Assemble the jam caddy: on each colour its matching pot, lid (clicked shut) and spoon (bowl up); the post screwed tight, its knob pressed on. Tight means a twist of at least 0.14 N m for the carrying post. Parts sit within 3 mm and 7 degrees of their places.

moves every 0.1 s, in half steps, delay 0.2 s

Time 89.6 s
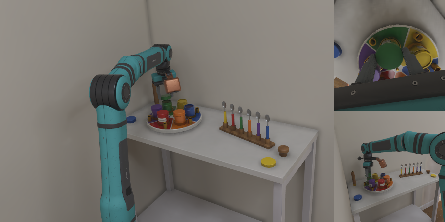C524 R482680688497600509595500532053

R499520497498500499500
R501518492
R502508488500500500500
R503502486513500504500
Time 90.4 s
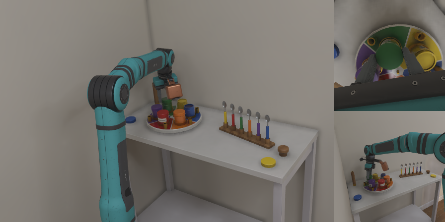C524 R483684687494598518595500532053

R497518501
R498520499
R498524499
hold
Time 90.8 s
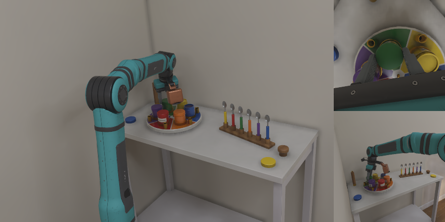C524 R482686687492597524595500532053

R498522499498500499500
hold
hold
R498512499
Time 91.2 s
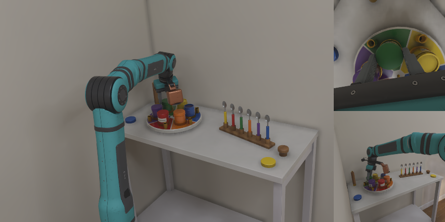C524 R482686687492597524595500532053

R498502499498500499514
R498500499
hold
hold
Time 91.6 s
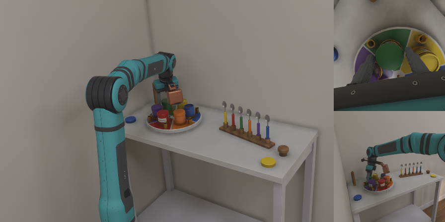C524 R482686687492597524595500532067

R499492497
R499480497
R497466497
R483448494502500501500
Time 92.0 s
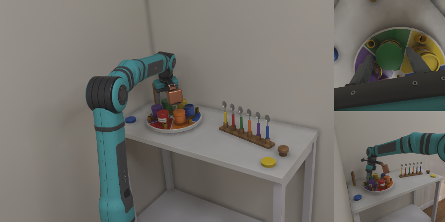C524 R482686687492597523595500532067

R463444492
R427462486506500502500
R399492481508500503500
R382518475508500503500
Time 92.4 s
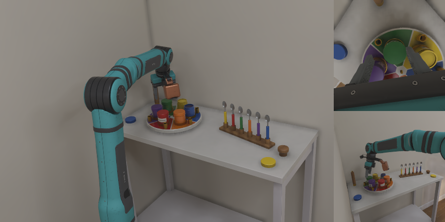C524 R478677686492597524595500532067

R378532474508500503506
R377540476509500503500
R382542475509500503500
R394542477507498504500
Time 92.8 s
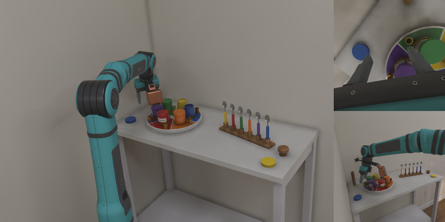C524 R454682682491595530595499532073

R410542480505498504500
R439538488
R467528491
R487516495502500501500
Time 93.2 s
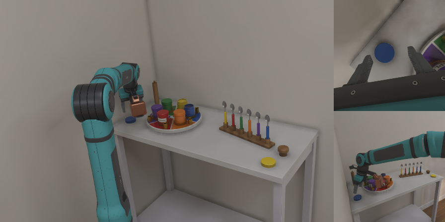C524 R437690678489594533595500532073

hold
hold
hold
hold
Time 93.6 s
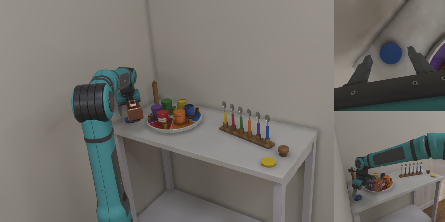C524 R435693678489593534595499532073

hold
R501498498
R503498499
hold
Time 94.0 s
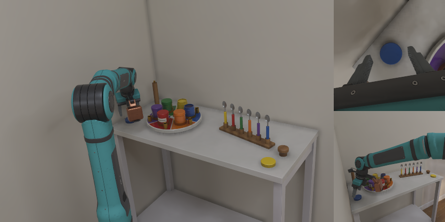C524 R435693678489593534595500532073

hold
hold
R499508497
R499520497
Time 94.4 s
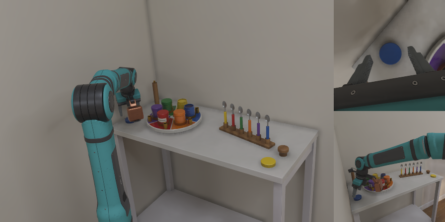C524 R436693678489593534595500532073

R499534497
R500540500
R500536500
R501526498
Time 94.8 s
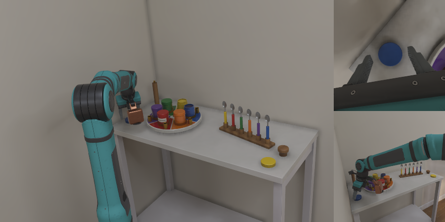C524 R435697678489593534595500532073

hold
R501502498
hold
R499500497500500500469
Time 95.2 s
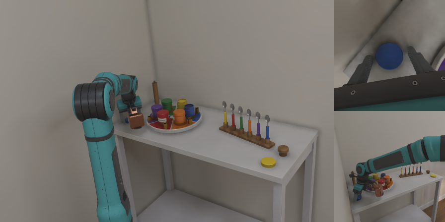C524 R436702678489593534595500532073

R499498497
hold
hold
hold
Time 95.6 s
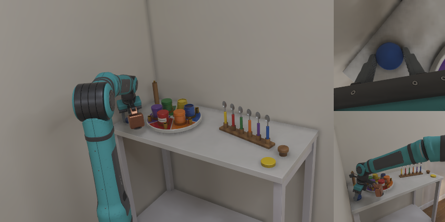C524 R435702678489593534595500532054

hold
R501484498
R503468499
R512440496498500499500
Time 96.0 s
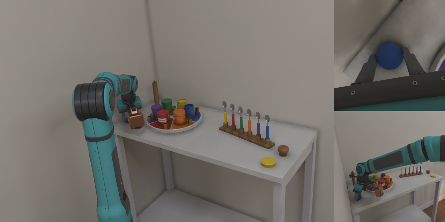C524 R435702678489593534595500532053

R525418494
R549408491496500499500
R573414489494500498500
R593432487492500497500
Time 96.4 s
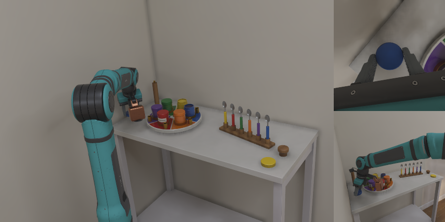C524 R440688677489594533595500532053

R607450484492500497500
R616466483492500497500
R620476482493500495500
R620482482493502495500
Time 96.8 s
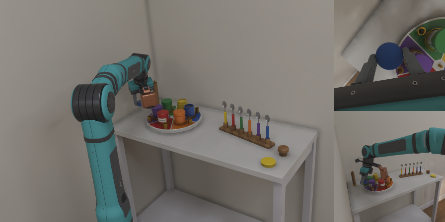C524 R459678675490595528595501533053

R620486483493502495500
R620486482492502497500
R620488482493500496500
R620488482493500496500
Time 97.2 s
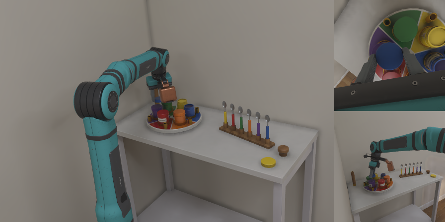C524 R478676672491597524595500532053

R617496481493500496500
R603510485
R580522487497500497500
R549528492
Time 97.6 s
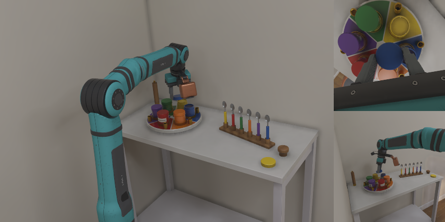C524 R500674669493598520595500533053

R523526495
R505516498
hold
R499500497
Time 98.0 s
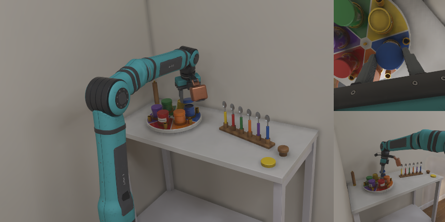C524 R509679668494598519595500533053

hold
hold
R499510497
R499520497
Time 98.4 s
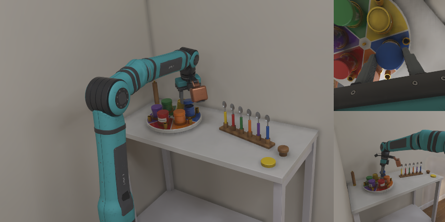C524 R509680668494598519595500532053

R501520492
R501510485502500501500
R501502485513502505500
R501502492525502508500
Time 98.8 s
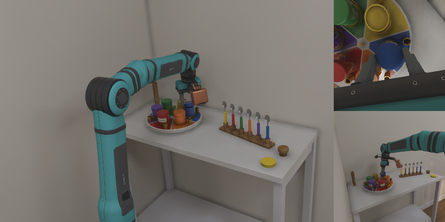C524 R510683667494598519595500532053

R501504496525500508500
R500506500518500504500
R498514499508500501500
R498518499
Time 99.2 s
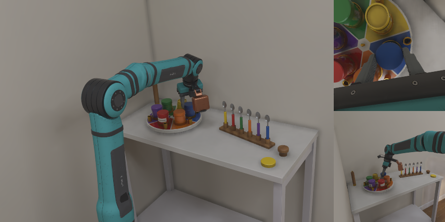C524 R510685667489594533595500532053

R498520499
R498526499
hold
hold
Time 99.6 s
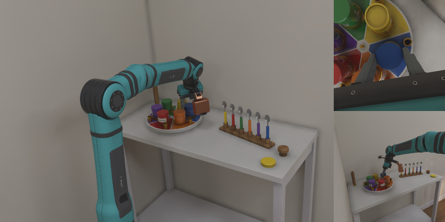C524 R510686667489593535595499532053

R498512499
R498502499497500501513
R499500497
R499498497
